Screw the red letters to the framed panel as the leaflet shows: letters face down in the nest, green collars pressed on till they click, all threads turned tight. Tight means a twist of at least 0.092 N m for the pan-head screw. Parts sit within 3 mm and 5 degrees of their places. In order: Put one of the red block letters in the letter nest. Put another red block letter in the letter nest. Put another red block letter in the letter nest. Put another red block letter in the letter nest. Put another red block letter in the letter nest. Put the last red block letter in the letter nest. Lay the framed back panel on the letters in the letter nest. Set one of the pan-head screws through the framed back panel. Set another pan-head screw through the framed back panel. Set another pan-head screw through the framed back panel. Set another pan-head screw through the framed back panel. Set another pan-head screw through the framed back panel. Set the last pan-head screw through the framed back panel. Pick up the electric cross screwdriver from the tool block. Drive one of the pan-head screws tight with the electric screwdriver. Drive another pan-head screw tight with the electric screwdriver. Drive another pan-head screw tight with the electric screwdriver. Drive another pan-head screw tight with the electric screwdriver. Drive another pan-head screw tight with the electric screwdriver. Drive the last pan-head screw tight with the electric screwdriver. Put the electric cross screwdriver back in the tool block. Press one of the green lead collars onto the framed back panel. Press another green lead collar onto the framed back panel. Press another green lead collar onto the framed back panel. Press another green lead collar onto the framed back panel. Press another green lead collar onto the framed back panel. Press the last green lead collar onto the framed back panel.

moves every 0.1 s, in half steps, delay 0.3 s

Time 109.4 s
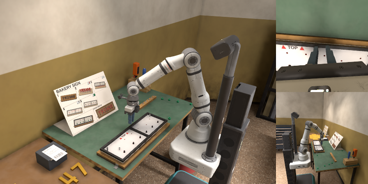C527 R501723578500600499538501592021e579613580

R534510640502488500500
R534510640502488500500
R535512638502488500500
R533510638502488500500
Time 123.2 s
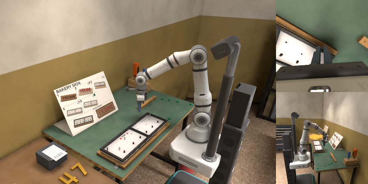C527 R510717594501600501491499600008e589610584

R467496364498486498500
R469502374498486500500
R479522406498490500500
R488544445498494500500
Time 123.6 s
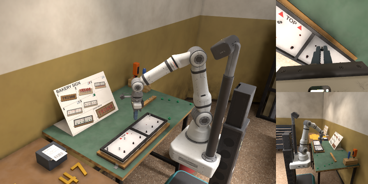C527 R503716563501600501479499598008e584611577

R493554477
R498546492
R500526500
R500510502
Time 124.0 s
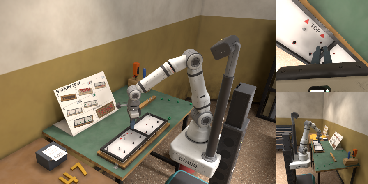C527 R501723553501600501476500597008e577614572

hold
hold
R500500500
R500504500
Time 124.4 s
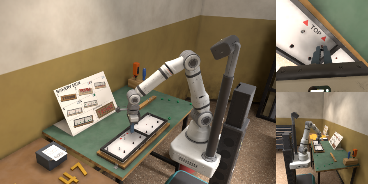C527 R501726553501600500476500597008e575614572

R500508500
R500510500
R500510500
R500508500
R500506500
R500504500
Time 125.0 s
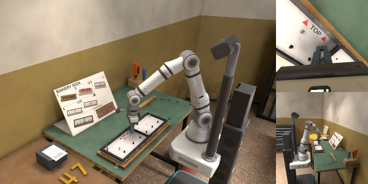C527 R501728553501600500476500597008e574615572

R500504500
hold
R500502500500506500500
R500502500500546500500
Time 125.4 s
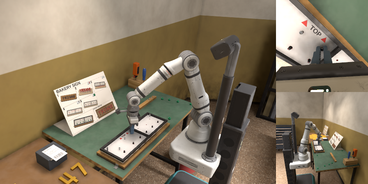C527 R501729553501600500476500597008e574615572

R500502500500588500500
R500502500500614500500
R500502500500612500500
R500502500500576500500
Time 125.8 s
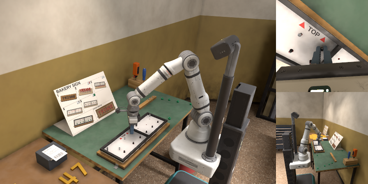C527 R501729553501600500504500600008e574615572

R500502500500532500510
hold
hold
hold
